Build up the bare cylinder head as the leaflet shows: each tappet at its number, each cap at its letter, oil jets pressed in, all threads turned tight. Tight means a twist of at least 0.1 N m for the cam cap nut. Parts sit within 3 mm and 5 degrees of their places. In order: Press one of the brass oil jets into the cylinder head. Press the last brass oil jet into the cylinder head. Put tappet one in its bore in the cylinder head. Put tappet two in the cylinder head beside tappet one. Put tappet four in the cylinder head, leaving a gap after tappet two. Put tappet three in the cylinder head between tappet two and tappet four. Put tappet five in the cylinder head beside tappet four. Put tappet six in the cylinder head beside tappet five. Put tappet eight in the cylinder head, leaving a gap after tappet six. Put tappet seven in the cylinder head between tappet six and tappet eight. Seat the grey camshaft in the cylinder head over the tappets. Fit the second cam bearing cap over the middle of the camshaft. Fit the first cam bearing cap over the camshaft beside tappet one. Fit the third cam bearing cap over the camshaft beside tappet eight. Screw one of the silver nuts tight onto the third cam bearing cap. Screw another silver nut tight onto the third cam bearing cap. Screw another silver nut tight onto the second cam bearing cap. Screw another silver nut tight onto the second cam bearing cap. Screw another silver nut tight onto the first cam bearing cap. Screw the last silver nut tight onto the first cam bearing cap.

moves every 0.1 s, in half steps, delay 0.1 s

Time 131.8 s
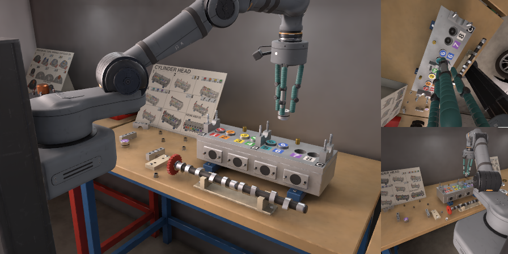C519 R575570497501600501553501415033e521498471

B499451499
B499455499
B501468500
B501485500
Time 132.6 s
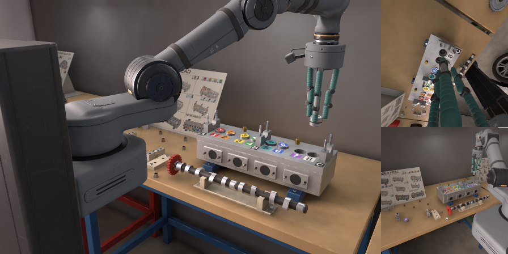C519 R593570483500600502553501415033e540498457

hold
hold
hold
hold
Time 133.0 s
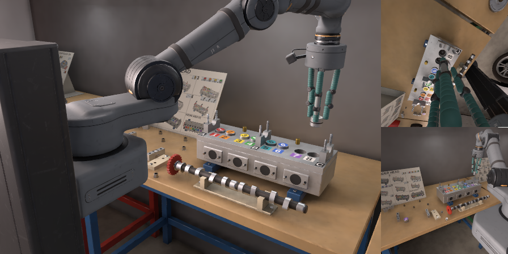C519 R594570483500600502553501415033e540498457

hold
R500490500
R500484500500496500500
R504506501500480500500
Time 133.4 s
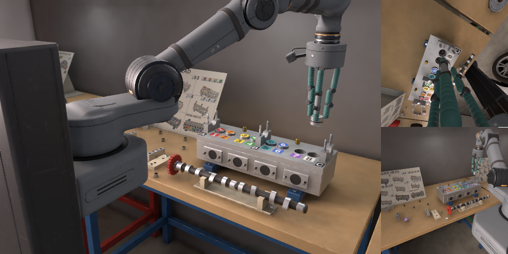C519 R594569483500600502553501415033e540498457

R509544502500460500500
R507580501500452500500
R503598503500454500500
R502584501500470497500
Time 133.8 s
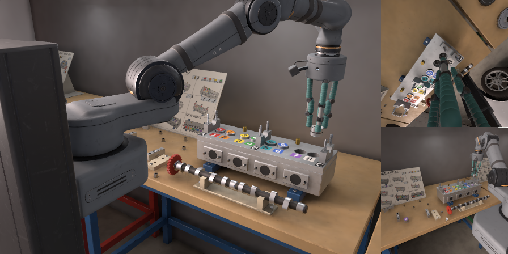C519 R595581483499600502575502434033e542500458

R500558500500486497500
R500528500
R500508500
hold
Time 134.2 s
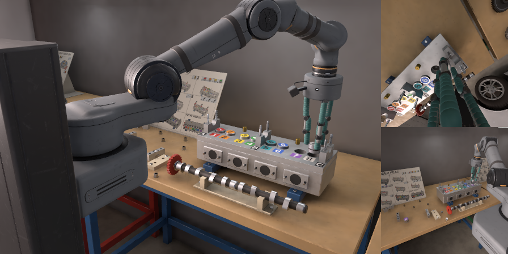C519 R595592483500600501581501441033e543504459

hold
R498502499
R498506499502500501500
R498508499
R501510498
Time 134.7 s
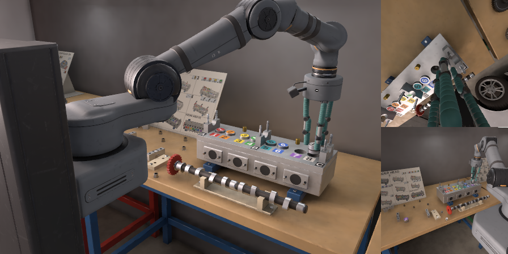C519 R595592483500600502581501441033e543504459

R500510500
R500510500
R500510500
R500510500
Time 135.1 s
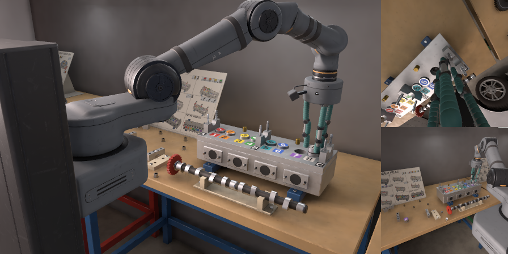C519 R595594483500600502581502441033e543505459

R500510500
R500510500
R500510500
R500510500
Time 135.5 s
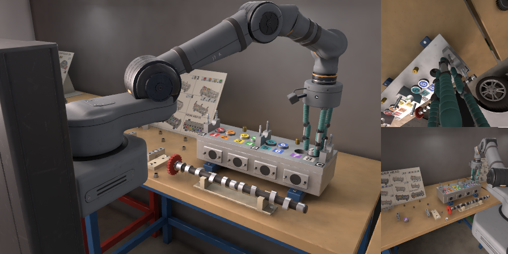C519 R595597483500600502581502441033e543506459

R500508500
hold
hold
R499500502500500500510
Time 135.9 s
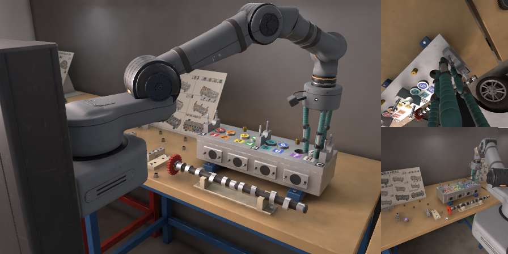C519 R595598483500600502581501441033e544506459

R500500500500500500507
R500500500
hold
hold
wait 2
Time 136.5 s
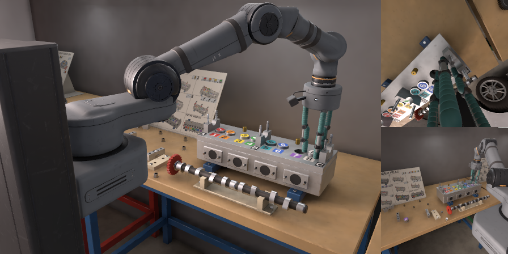C519 R595598483500600502581501441041e544506459

hold
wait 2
R500488500
R500470500
R481452510
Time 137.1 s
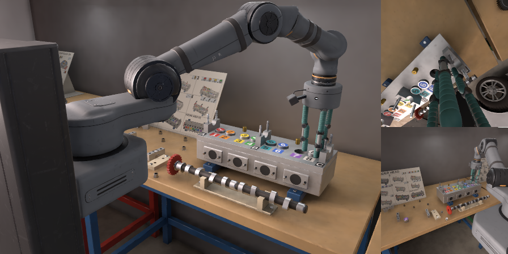C519 R595596483500600502581501441041e543506459

R445440527
R413440547499500502506
R395446555499498502500
R388454560
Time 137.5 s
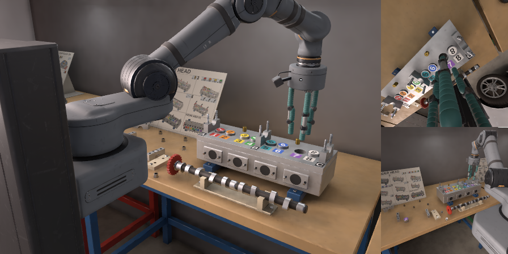C519 R582584490500600503581501442045e534494462

R388456557
R387456559499498502500
R385456557
R384458559497498503500
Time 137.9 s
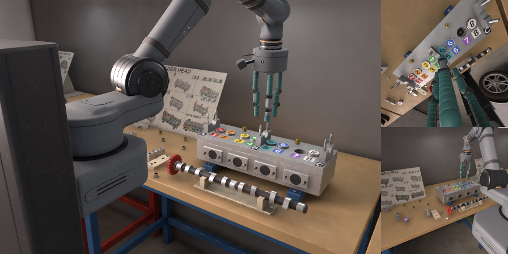C519 R558574502501600503582501443047e515482467

R386462560
R384482562e422484530
R386512560499498502500
R386534560
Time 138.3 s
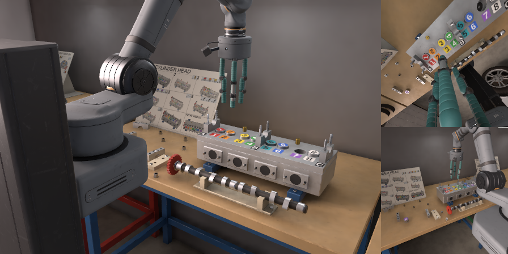C519 R533569514500600502582501443047e497475472

R388544560499498502500
R390548558
R390550558
R391552557502498501500
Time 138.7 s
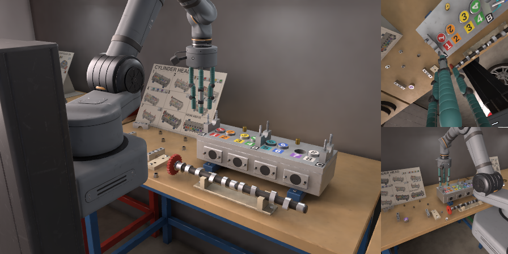C519 R509578527499600500583501444047e483476481

R391552557
R393550558502498501500
R391550560
R390552558
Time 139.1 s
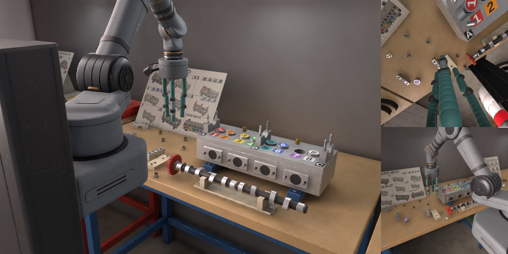C519 R485590539499600500583501445047e471481492

R390550558503498500500
R391550557
R393550558503498500500
R393552558502498501500
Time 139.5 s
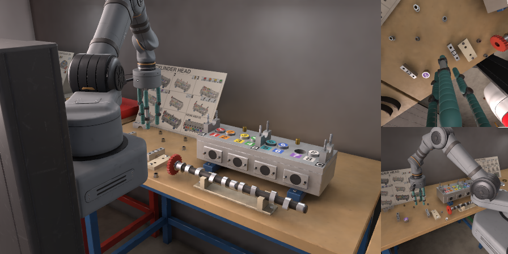C519 R461601551499600500584500445047e457491503

R393552558502496501500
R407548550
R436544535
R466532521
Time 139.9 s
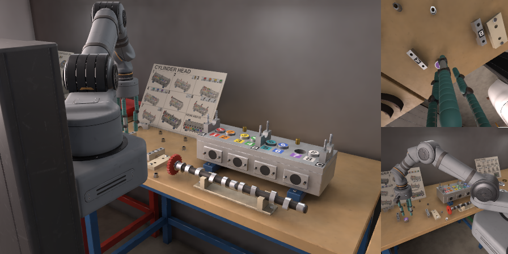C519 R439612562500600499585500447047e444505512

R489514509
hold
hold
hold
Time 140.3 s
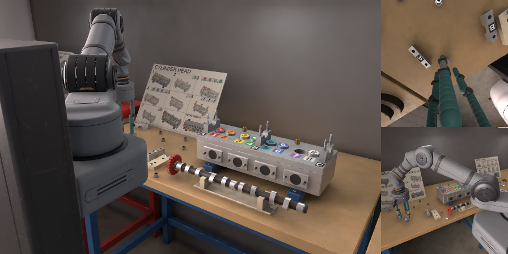C519 R437615563499600500585501447047e441510514

R503516503500498500500
R503530503
R502534501500496500500
R502528501503496500476
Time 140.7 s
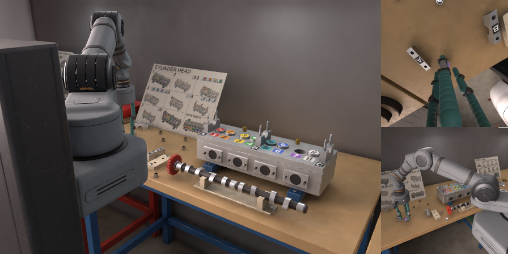C519 R437619564499600500585501448047e441512514

R500516500
R500506500500502500500
R500500500500504500500
R500500500500504500500
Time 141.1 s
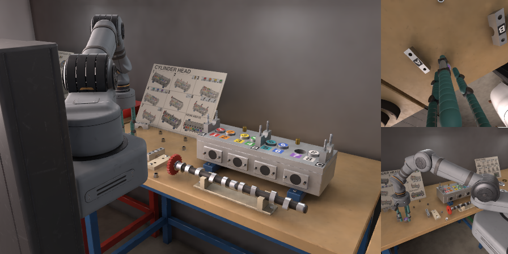C519 R437622564499600501586501448047e441514515

hold
hold
hold
hold
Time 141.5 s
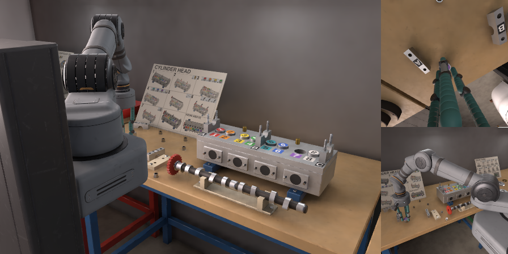C519 R437622564499600501585501447034e441514515

hold
hold
R500490500
R505478497
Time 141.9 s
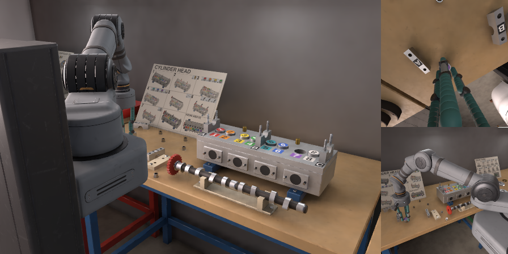C519 R437622564499600501585501447034e441514515

R534456482
R568440466
R591432454499502502500
R602434448497502500500e556432459
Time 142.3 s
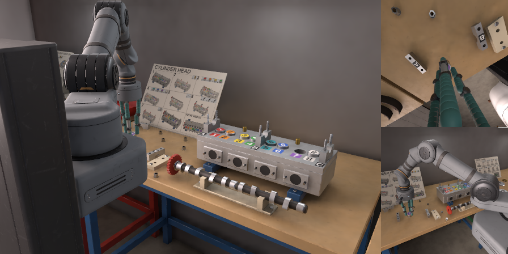C519 R447612559499600502585502447033e445504512

R605436445
R601434444497502497500
R605434445
R606436446497502500500
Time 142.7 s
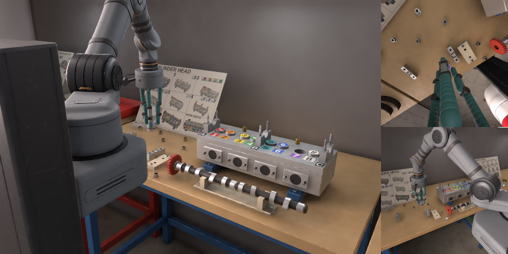C519 R469597548500600502584501446033e458490502

R606436446
R605434445
R603434444498502499500
R606434443
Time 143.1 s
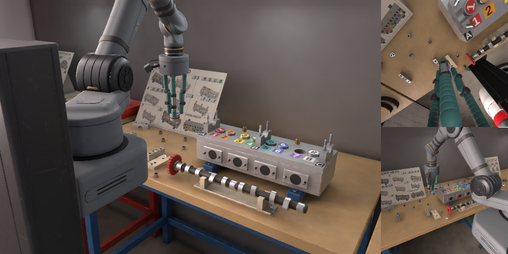C519 R491583537499600502584502446033e471480490

R608436445497502500500
R606438446
R606438446498502499500
R608444445
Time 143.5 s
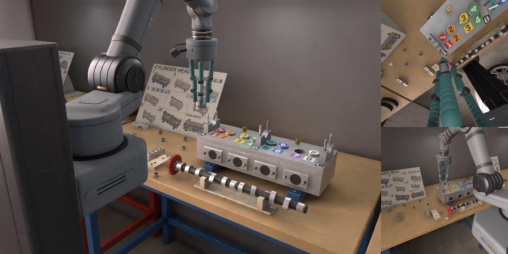C519 R514569525499600502583502444033e483475479

R609464443500502500500
R615490443
R616518441498502499500
R613536441498502499500
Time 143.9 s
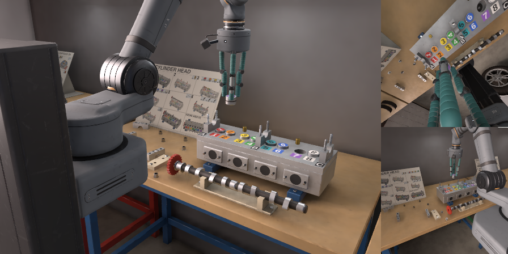C519 R538564513499600502583502444034e496475472

R611544444
R612546443501502498500
R613548444
R612548443501502498500
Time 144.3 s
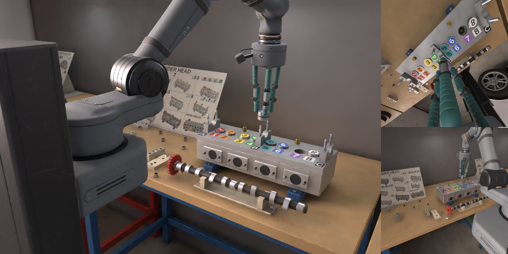C519 R563573501499600501582502442033e514482468

R608554445
R600558451
R567562468
R532556488
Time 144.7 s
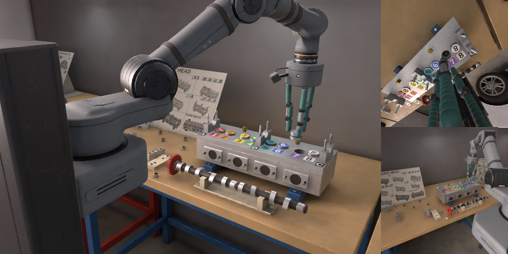C519 R585586489498600501581502442033e534495463

R508532499
hold
hold
R500500500500502500500
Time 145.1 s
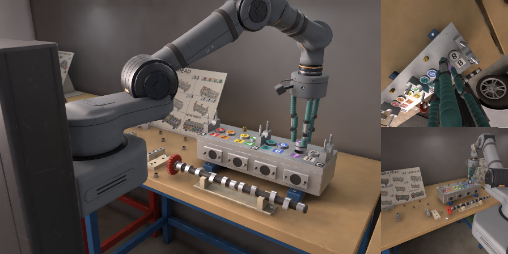C519 R587591489500600502581501442033e537499463

hold
hold
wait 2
R499502502
R499506502
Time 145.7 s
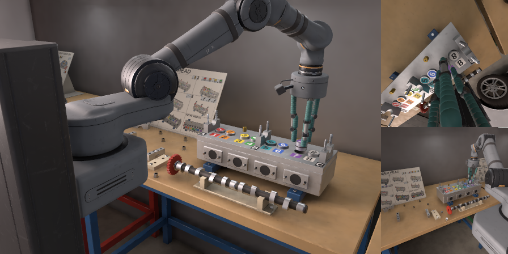C519 R587592489500600502581501441033e537499463

R497508500
R498508499
R500508500
R500510500
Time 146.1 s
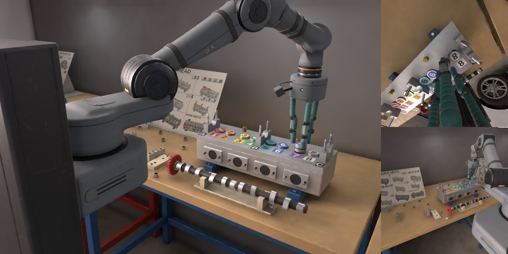C519 R587593489500600502581501441033e537500463

R500510500
R500510500
R500508500
R500508500
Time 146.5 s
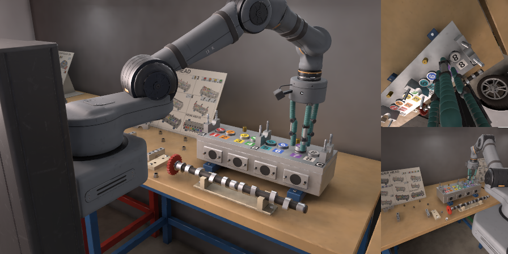C519 R587596489500600502581501441033e538501463

R500510500
R500510500
R500508500
hold
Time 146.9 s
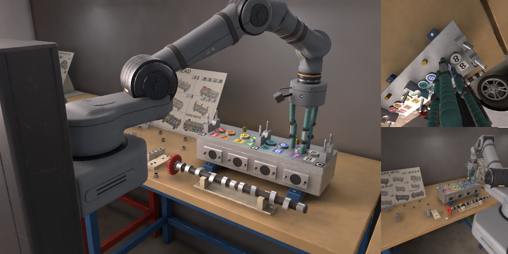C519 R587598489500600502581501441033e538502463

hold
hold
hold
R500500500500500500510
R500500500500500500507
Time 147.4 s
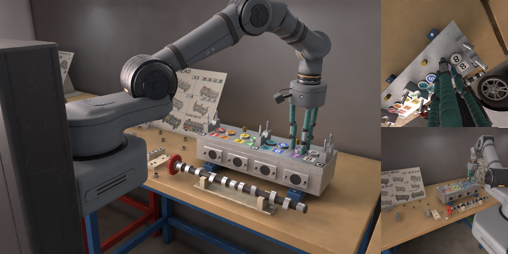C519 R587598489500600502581501441033e538502464

hold
hold
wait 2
R500494500
R500484500
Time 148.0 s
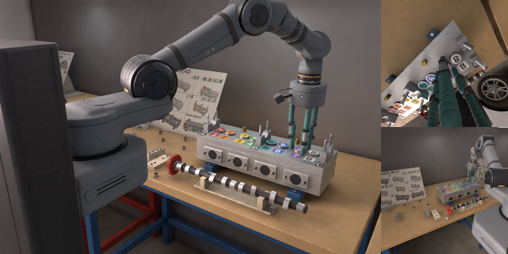C519 R587598489500600502581501441041e538502464

R487478500500514500500
R465480494500538500500e465474507
R447482491499558502511e449464507
R436488492499568502500
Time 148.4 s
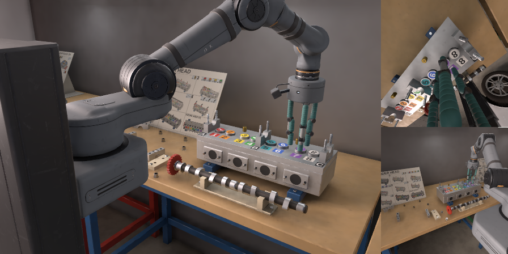C519 R584594488500600502572502431041e534498464

R433492490499574502500
R434494488499576502500
R433492490499576502500
R433492490499574502500
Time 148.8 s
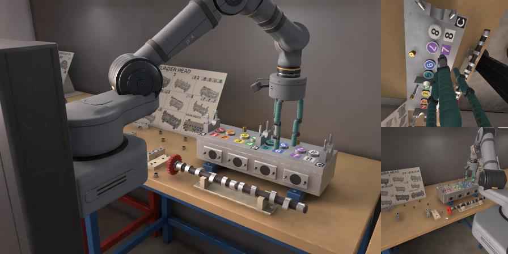C519 R570592486500600502526502404052e522489464

R433494490497574503500
R433494490497576503500
R435500489499576502500
R437508491499574502500
